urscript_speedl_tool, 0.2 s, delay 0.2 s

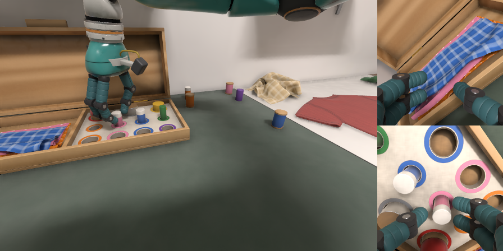R -163 159 338, -11 99 6, -38 1 -93, 28, tips 0 -23 146, 12 22 147, -12 22 147. L -378 127 163, -27 47 84, 77 63 -10, 29, tips 0 24 145, 12 -23 147, -12 -23 147. Base. Head -24 30. Camera 210, 0 50 87, 100 0 0

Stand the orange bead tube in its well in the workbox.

speedl(in_tool([0.012, 0.004, -0.047, 0.00, 0.00, 0.04]), a=5) # right
rq_move(200) # right
set_thumb([0.000, 0.000, 0.000]) # right
set_index([0.000, 0.000, 0.000]) # right
set_middle([0.000, 0.000, 0.000]) # right
speedl(in_tool([0.000, 0.000, 0.000, 0.00, 0.00, 0.00]), a=5) # left
rq_move(195) # left
set_thumb([0.000, 0.000, 0.000]) # left
set_index([0.000, 0.000, 0.000]) # left
set_middle([0.000, 0.000, 0.000]) # left
set_base([0.000, 0.000, 0.00])
set_head([0.00, 0.00])
